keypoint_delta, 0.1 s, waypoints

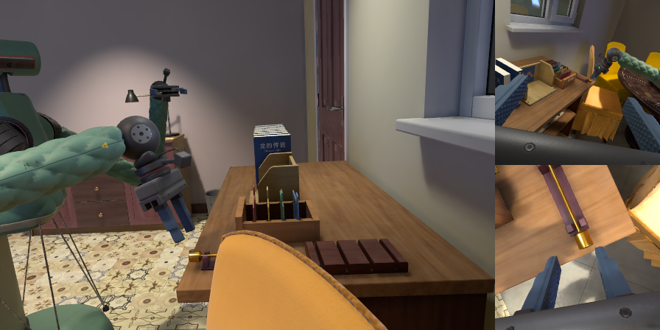R -149 263 631, 36 93 -9, -26 0 -97, 41. L -313 -32 1385, 44 7 -90, -90 -3 -44, 110. Base. Camera 337, -1 21 98, 100 7 0

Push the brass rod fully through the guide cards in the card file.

R496504482495500520512500508 L500500500500500500500500500 B499500500
